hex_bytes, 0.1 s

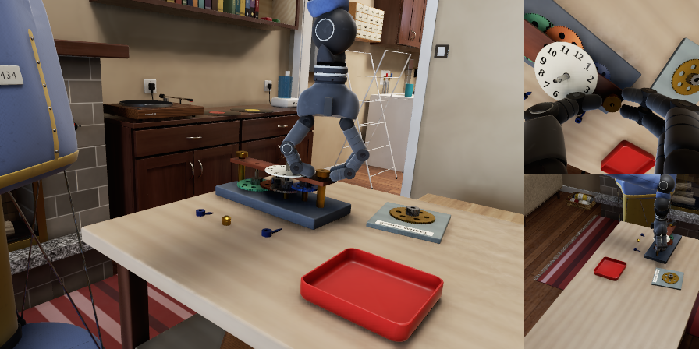R 123 194 732, 0 100 0, 99 0 -16, 28, tips 0 -26 159, 15 24 160, -15 24 160. Camera 278, 1 26 97, 100 -4 0

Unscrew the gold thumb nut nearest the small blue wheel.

800800800800800800D18800800800800800800800800800
